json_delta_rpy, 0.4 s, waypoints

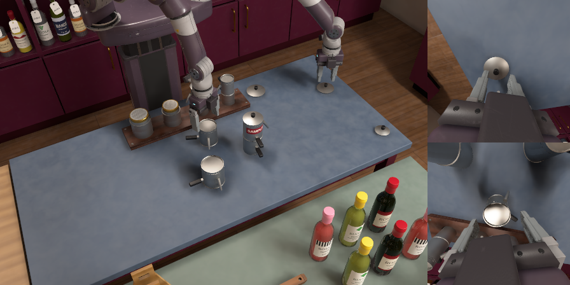R 435 21 930, 1 0 -100, 41 -91 0, 94. L 398 567 883, 0 -1 -100, -43 -90 1, 44. Base. Camera 1462 -378 1972, -64 26 -73, 43 90 -5

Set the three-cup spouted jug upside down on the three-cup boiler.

{"right": {"position": {"x": -0.1, "y": -0.1, "z": 0.0}}, "left": {"position": {"x": 3.2, "y": 8.5, "z": -4.2}, "rotation": {"roll": 0.4, "pitch": -0.2, "yaw": 0.2}}}
